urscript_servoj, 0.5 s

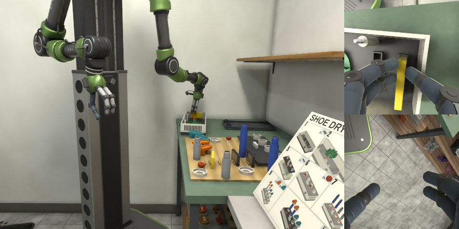R joints -1 -46 139 0 -111 1, 199 -218 217, 37 0 -93, 93 0 37, 60, tips 0 -39 145, 12 38 146, -12 38 146. L joints 89 2 80 -31 -59 -142, 25 634 79, -13 -16 -98, -51 86 -8, 8, tips 0 13 146, 12 -12 146, -12 -13 147. Torso joints 817. Base. Camera 932 -730 396, -61 76 -21, 78 63 1
servoj([-0.0137, -0.7983, 2.4232, 0.0052, -1.9430, 0.0144]) # right
rq_move(134) # right
set_thumb([0.000, -0.039, 0.145]) # right
set_index([0.012, 0.038, 0.146]) # right
set_middle([-0.012, 0.038, 0.146]) # right
servoj([1.5474, 0.0434, 1.3939, -0.5335, -1.0249, -2.4711]) # left
rq_move(238) # left
set_thumb([0.000, 0.013, 0.146]) # left
set_index([0.012, -0.012, 0.146]) # left
set_middle([-0.012, -0.013, 0.147]) # left
set_torso([0.817])
set_base([0.000, 0.000, 0.0000])

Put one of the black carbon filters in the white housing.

servoj([-0.0099, -0.7978, 2.4228, 0.0042, -1.9432, 0.0104]) # right
set_thumb([0.000, -0.040, 0.145]) # right
set_index([0.012, 0.037, 0.146]) # right
set_middle([-0.012, 0.037, 0.146]) # right
servoj([1.4713, -0.0515, 1.5954, -0.5131, -1.1299, -2.4876]) # left
rq_move(228) # left
set_thumb([0.000, 0.016, 0.146]) # left
set_index([0.012, -0.015, 0.146]) # left
set_middle([-0.012, -0.016, 0.147]) # left
set_base([0.000, 0.000, -0.0001])
